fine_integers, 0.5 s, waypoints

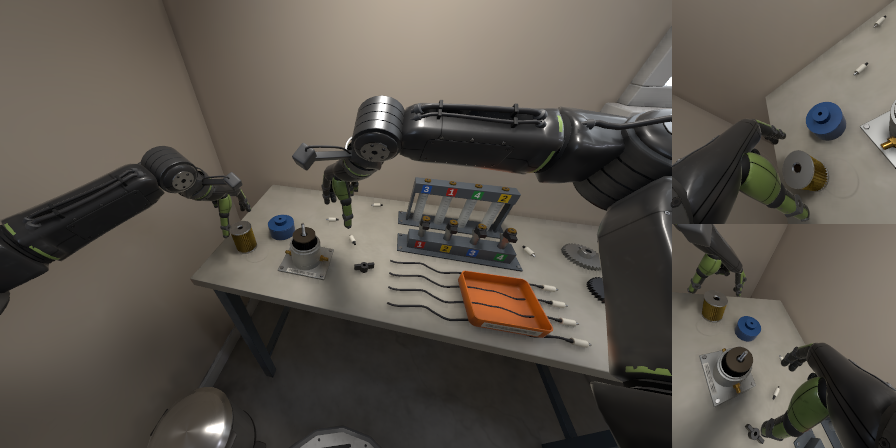R 505 -55 1041, -1 -1 -100, 96 29 -2, 82, tips 15 -2 125, 23 95 126, 6 95 125, -10 40 66, -21 39 60. L 602 210 956, 0 1 -100, -97 23 0, 95, tips 15 9 124, 24 -102 126, 6 -102 125, -10 -41 66, -21 -39 59. Base. Head -6 40. Camera 108 -8 1337, 76 -8 -65, -10 -99 0
50481,-5485,104126,-18704,-25188,266,8152,1487,-157,12450,2349,9475,12565,604,9516,12505,-986,4005,6584,-2139,3928,5955,60243,21009,95627,-19506,24615,111,9517,1481,856,12411,2396,-10151,12573,606,-10172,12525,-969,-4081,6553,-2099,-3918,5928,0,0,0,-1041,6996

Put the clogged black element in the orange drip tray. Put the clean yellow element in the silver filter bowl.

52976,3032,99931,-18608,-25297,120,8129,1496,-134,12454,2341,9407,12560,603,9535,12505,-991,4005,6594,-2079,3919,5871,60208,21051,95622,-19513,24621,129,9528,1487,913,12434,2395,-10175,12576,601,-10261,12520,-970,-3989,6576,-2134,-3920,5868,2,-2,2,-1043,6995
